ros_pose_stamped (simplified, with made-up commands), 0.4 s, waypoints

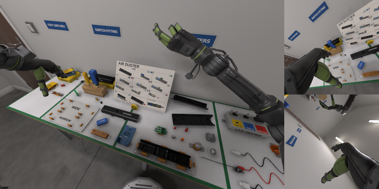R 590 -62 520, 85 37 37, -46 87 19, 96, tips 15 -12 123, 23 106 124, 6 106 125, -10 40 66, -21 39 60. L 422 393 356, 0 0 -100, -100 0 0, 96, tips 15 12 123, 21 -106 124, 4 -106 125, -13 -107 122, -28 -104 102. Base. Camera 104 7 635, 71 5 -70, 7 -100 0
right_pose: {position: {x: 0.5904, y: -0.0621, z: 0.5195}, orientation: {x: -0.059, y: 0.556, z: 0.251, w: 0.790}}
right_gripper: {position: 0.0960}
right_thumb: {thumb_x: 0.0151, thumb_y: -0.0123, thumb_z: 0.1230}
right_index: {index_x: 0.0233, index_y: 0.1055, index_z: 0.1243}
right_middle: {middle_x: 0.0061, middle_y: 0.1063, middle_z: 0.1253}
right_ring: {ring_x: -0.0098, ring_y: 0.0404, ring_z: 0.0664}
right_little: {little_x: -0.0215, little_y: 0.0386, little_z: 0.0602}
left_pose: {position: {x: 0.4216, y: 0.3931, z: 0.3558}, orientation: {x: 0.707, y: -0.707, z: 0.000, w: 0.001}}
left_gripper: {position: 0.0960}
left_thumb: {thumb_x: 0.0150, thumb_y: 0.0120, thumb_z: 0.1231}
left_index: {index_x: 0.0211, index_y: -0.1056, index_z: 0.1242}
left_middle: {middle_x: 0.0040, middle_y: -0.1062, middle_z: 0.1253}
left_ring: {ring_x: -0.0126, ring_y: -0.1069, ring_z: 0.1215}
left_little: {little_x: -0.0282, little_y: -0.1044, little_z: 0.1022}
base: {forward: 0.0000, left: 0.0000, turn_left: 0.000}

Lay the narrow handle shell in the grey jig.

right_pose: {position: {x: 0.6676, y: -0.1609, z: 0.3775}, orientation: {x: 0.303, y: 0.779, z: 0.280, w: 0.472}}
right_thumb: {thumb_x: 0.0149, thumb_y: -0.0120, thumb_z: 0.1231}
right_index: {index_x: 0.0226, index_y: 0.1056, index_z: 0.1243}
right_middle: {middle_x: 0.0054, middle_y: 0.1063, middle_z: 0.1253}
right_ring: {ring_x: -0.0099, ring_y: 0.0406, ring_z: 0.0663}
right_little: {little_x: -0.0213, little_y: 0.0386, little_z: 0.0601}
left_pose: {position: {x: 0.4212, y: 0.3937, z: 0.3557}, orientation: {x: 0.708, y: -0.707, z: 0.000, w: 0.001}}
base: {forward: 0.0001, left: 0.0002, turn_left: 0.000}
